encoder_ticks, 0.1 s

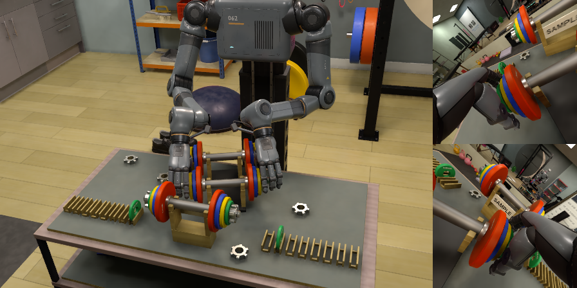R joints 21 15 -29 89 7 -61 27, 639 -104 858, 7 3 -100, 98 18 8, 87, tips 17 -6 123, 29 103 124, 6 93 125, -17 92 121. L joints 10 13 -35 100 -21 -83 65, 555 138 860, 7 4 -100, -89 -45 -7, 86, tips 17 3 124, 29 -106 124, 6 -94 125, -17 -95 121. Torso joints 709. Base. Camera 1695 380 1727, -80 -28 -53, -29 95 -6
2289,2223,1719,3063,2130,1353,2357,87,17,-6,123,29,103,124,6,93,125,-17,92,121,2163,2192,1653,3189,1806,1100,2792,86,17,3,124,29,-106,124,6,-94,125,-17,-95,121,709,0,0,2048

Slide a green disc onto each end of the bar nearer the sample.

2289,2223,1719,3063,2129,1352,2357,96,17,-9,123,29,104,123,6,100,125,-17,99,121,2163,2192,1654,3189,1806,1100,2791,94,17,7,124,30,-107,123,6,-100,125,-17,-101,121,709,0,0,2048
